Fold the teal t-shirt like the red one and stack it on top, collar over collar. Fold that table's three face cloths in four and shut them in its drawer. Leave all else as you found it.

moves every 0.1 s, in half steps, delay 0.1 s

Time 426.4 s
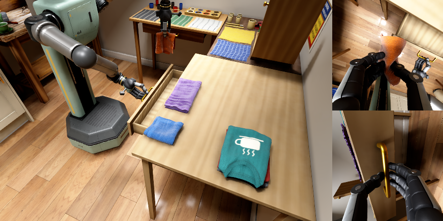C544 R474694491586535463468594513006t500486645i523509647m500509647r477509647e414609452 L505629560500600500494500400008t500515646i523485646m500489647r477486646e462546622

R468496512
R475496509
R481496506
hold
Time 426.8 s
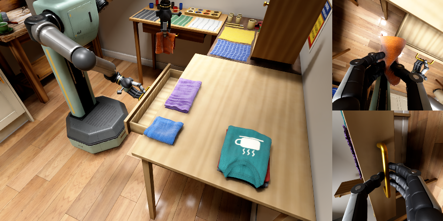C544 R470694492586534462468594513006t500486645i523509647m500509647r477509647e413611451 L505629560500600500494500400008t500515646i523485646m500489647r477486646e462546622

hold
hold
hold
hold
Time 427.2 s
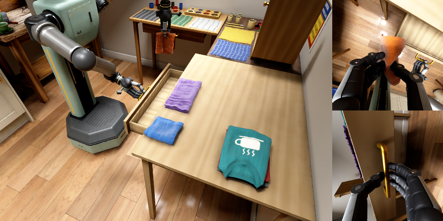C544 R470694492586534462468594513006t500486645i523509647m500509647r477509647e413611451 L505629560500600500494500400008t500515646i523485646m500489647r477486646e462546622

hold
hold
hold
hold
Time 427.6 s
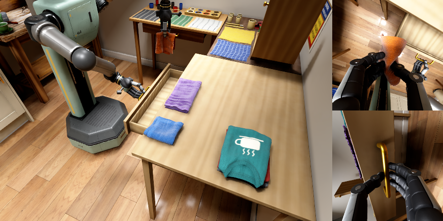C544 R470694492586534462468594513006t500486645i523509647m500509647r477509647e413611451 L505629560500600500494500400008t500515646i523485646m500489647r477486646e462546622

hold
hold
hold
hold
R483496505
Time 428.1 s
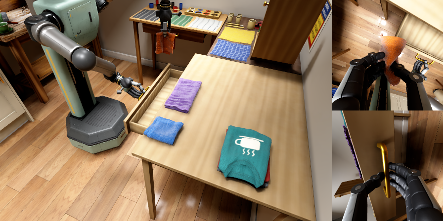C544 R470694492586534462468594513006t500486645i523509647m500509647r477509647e413611451 L505629560500600500494500400008t500515646i523485646m500489647r477486646e462546622

R479496507
R477496508501500502500
R477496508
R477496508501500502500
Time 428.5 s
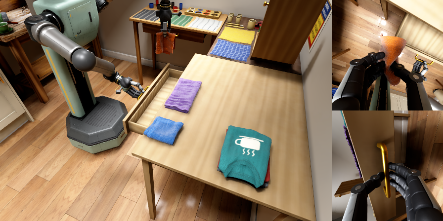C544 R468694493586535463468594514006t500486645i523509647m500509647r477509647e413612451 L505629560500600500494500400008t500515646i523485646m500489647r477486646e462546622

R479496507501500502500
R479496507501500502500
R477496508501500502500
R477496508501500502500
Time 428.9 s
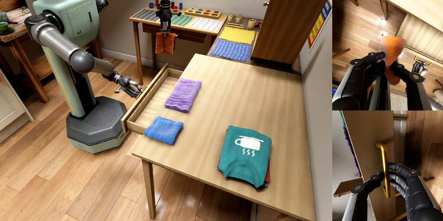C544 R466694494585536463466593514006t500486645i523509647m500509647r477509647e412614449 L505629560500600500494500400008t500515646i523485646m500489647r477486646e462546622

R477496508502500504500
R477496508
R477496508
R477496508501500502500
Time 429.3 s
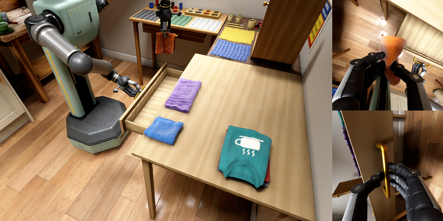C544 R464694495585538463465592515006t500486645i523509647m500509647r477509647e410615448 L505629560500600500494500400008t500515646i523485646m500489647r477486646e462546622

R477496508
R477496508501500502500
R477496508501500502500
R477496508502500504500
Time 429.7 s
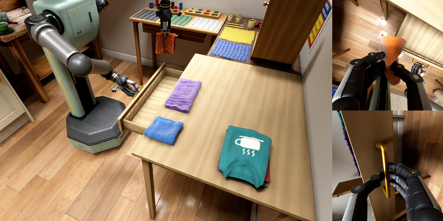C544 R462694496584540463464592515006t500486645i523509647m500509647r477509647e409616447 L505629560500600500494500400008t500515646i523485646m500489647r477486646e462546622

R479496507
R479496507
R477498508501500502500
R475498509
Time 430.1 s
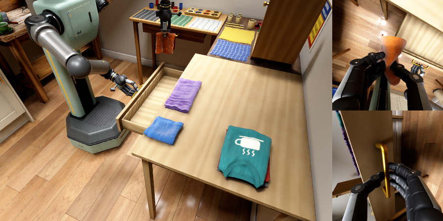C544 R459694497584541464462591516006t500486645i523509647m500509647r477509647e408618446 L505629560500600500494500400008t500515646i523485646m500489647r477486646e462546622

R475498509503500503500
R477498508
R479498507501500502500
R477498508501500502500
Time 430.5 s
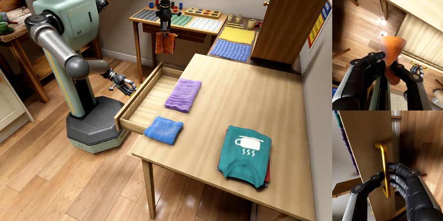C544 R457694498583543464461590517006t500486645i523509647m500509647r477509647e406619445 L505629560500600500494500400008t500515646i523485646m500489647r477486646e462546622

R477496508502500504500
R477498508
R477498508501500502500
R477498508502500504500
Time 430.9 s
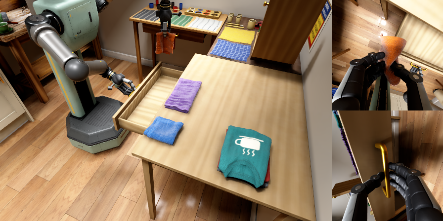C544 R455694499582544464460590518006t500486645i523509647m500509647r477509647e405621445 L505629560500600500494500400008t500515646i523485646m500489647r477486646e462546622

R477498508
R477498508
R478498510501500502500
R478498510502500504500
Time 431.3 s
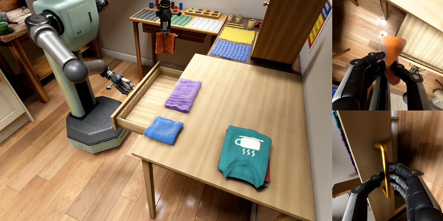C544 R453694500582545464458589518006t500486645i523509647m500509647r477509647e404622444 L505629560500600500494500400008t500515646i523485646m500489647r477486646e462546622

R477498508
R477498508502500504500
R477498508
R477498508
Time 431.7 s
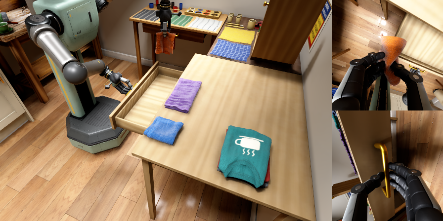C544 R450694501581547465457588519006t500486645i523509647m500509647r477509647e402624443 L505629560500600500494500400008t500515646i523485646m500489647r477486646e462546622

R474498511502498504500
R473498512
R473500512
R483504505502500504500t500518491i500495498
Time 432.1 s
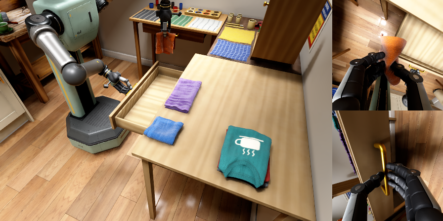C544 R447693502580548465456587519000t500488644i523502644m500503645r477503644e401625443 L505629560500600500494500400008t500515646i523485646m500489647r477486646e462546622

R491502504t500513494m500490496r500498500
R489500505t500494503i500509505m500501501r500508505
R502498499t500497503i500507505m500498501r500507505
Rt500499503
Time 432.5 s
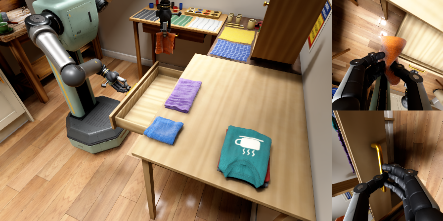C544 R445694503579550466454587520000t500493642i523499643m500506646r477499643e400627443 L505629560500600500494500400008t500515646i523485646m500489647r477486646e462546621

R503498497499500498500t500502501
Rt500504500
R500500500t500507496i500496498m500494497r500496498
Rt500508496i500495498m500493497r500495498
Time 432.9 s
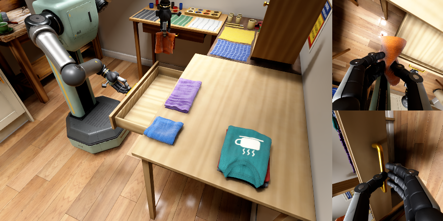C544 R445693503580549466455587520000t500492645i523504647m500506648r477504647e401626443 L505629560500600500494500400008t500515646i523485646m500489647r477486646e462546621

Rt500502499i500498500m500496499r500499500
Ri500501500m500496498
hold
Ri500501500
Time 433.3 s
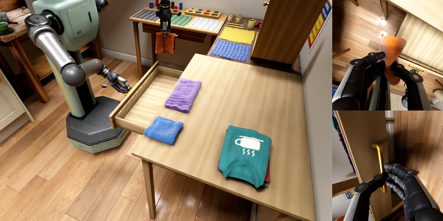C544 R446694503580549466455587520000t500493644i523501646m500507648r477502646e401626443 L505629560500600500494500400008t500515646i523485646m500489647r477486646e462546621

Rt500501499m500496499
hold
hold
hold
hold
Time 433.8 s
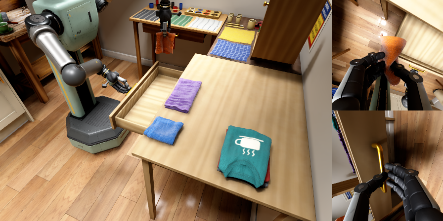C544 R446694503580549466455587520000t500492644i523503646m500506648r477502646e401626443 L505629560500600500494500400008t500515646i523485646m500489647r477486646e462546621

hold
hold
hold
hold
hold
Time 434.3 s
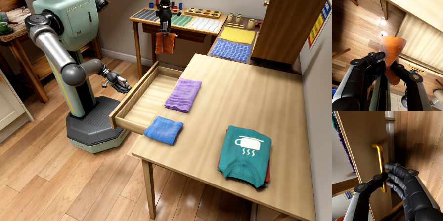C544 R446694503580549466455587520000t500492644i523503646m500506648r477502646e401626443 L505629560500600500494500400008t500515646i523485646m500489647r477486646e462546621

hold
hold
hold
hold
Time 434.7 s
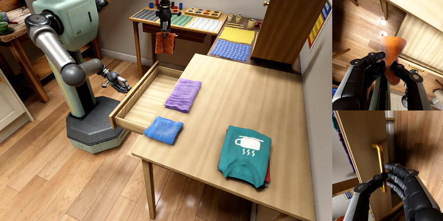C544 R446694503580549466455587520000t500492644i523503646m500506648r477502646e401626443 L505629560500600500494500400008t500515646i523485646m500489647r477486646e462546621

Rt500503499m500496498
hold
hold
Rt500502499m500497499e507488501
Re521472508
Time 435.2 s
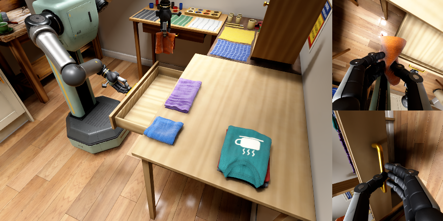C544 R446694503580549466455587520000t500492644i523503646m500506647r477502646e401626443 L505629560500600500494500400008t500515646i523485646m500489647r477486646e462546621

Re533460516
Re535460520
Re536458521
Re535460526
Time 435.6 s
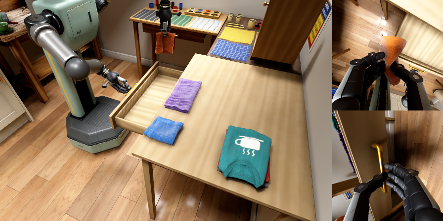C544 R446694503580549466455587520000t500492644i523503646m500506648r477502646e407619446 L505629560500600500494500400008t500515646i523485646m500489647r477486646e462546621

Re533466531
Re532468534
Re521478519
hold
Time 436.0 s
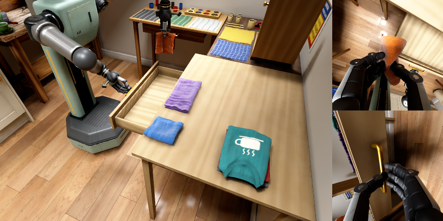C544 R446694503580549466455587520000t500492644i523503646m500506648r477502646e415611453 L505629560500600500494500400008t500515646i523485646m500489647r477486646e462546621

hold
hold
hold
hold
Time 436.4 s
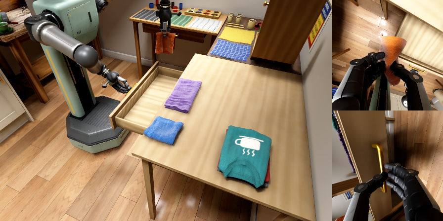C544 R446693503580549466455587520000t500492644i523503646m500506648r477502646e416610454 L505629560500600500494500400008t500515646i523485646m500489647r477486646e462546621

hold
R495498502
R493496503
R491496504e491510489
R491496504
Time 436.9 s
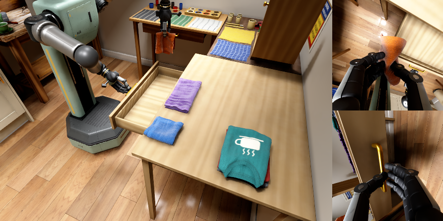C544 R445693503580549466455587520000t500492644i523503646m500506648r477502646e416610454 L505629560500600500494500400008t500515646i523485646m500489647r477486646e462546621

R494498501
hold
hold
hold
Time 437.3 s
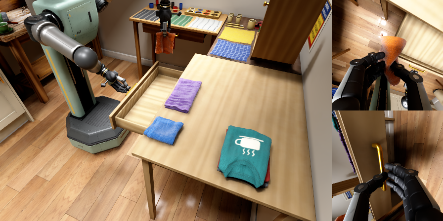C544 R444693504580549466455587520000t500492644i523503646m500506648r477502646e415612453 L505629560500600500494500400008t500515646i523485646m500489647r477486646e462546621

R498496501
R498492501e496496495 Le505498496
R497486499e496488495 Le508494499
R497480499e497480497 L498500501e510490498
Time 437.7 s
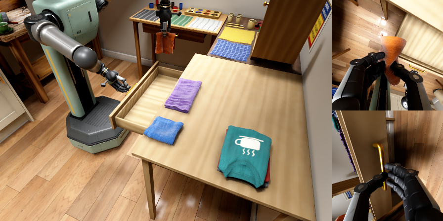C544 R444692504580549466455587520000t500492644i523503646m500506648r477502646e415611453 L505629560500600500494500400008t500515646i523485646m500489647r477486646e462546621

R498474501e499474498 Le511488500
R498468501e499470498 Le513486499
R498464501e499466498 Le513484499
R498462501e498462496 Le514482498
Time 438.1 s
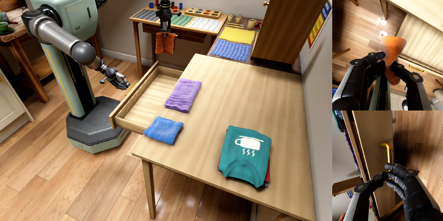C544 R444686504580549466455587520000t500492644i523503646m500506648r477502646e415606453 L505629560500600500494500400008t500515646i523485646m500489647r477486646e464543622

R498460501e499460498 L496500500e515480500
R498458501e499458498 Le514480498
R498460501e498460496 Le514482498
R497458499e498458496 L498498501e514480496
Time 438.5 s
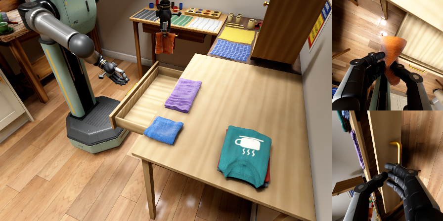C544 R444677504580549466455587520000t500492644i523503646m500506648r477502646e415597453 L505630560500600500494500400008t500515646i523485646m500489647r477486646e467538622

R497462499e499462498 Le514480496
R498466501e499466498 Le511484495
R498470501e499470498 Le509486496
R498474501e498476496 L498496501e507490497
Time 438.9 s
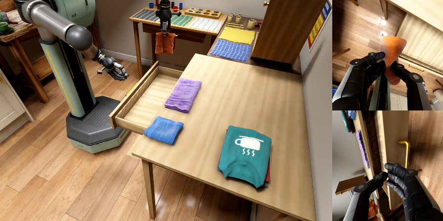C544 R444669504580549466455587520000t500492644i523503646m500506648r477502646e415589453 L505630560500600500494500400008t500515646i523485646m500489647r477486646e469534622

R498480501e497480497 Le505492498
R497486499e497488499
Re498494495
hold
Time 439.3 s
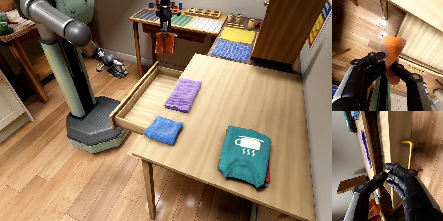C544 R444666504580549466455587520000t500492644i523503646m500506648r477502646e415585453 L505629560500600500494500400008t500515646i523485646m500489647r477486646e470531622

hold
hold
R498498501
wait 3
R501498502500498500500
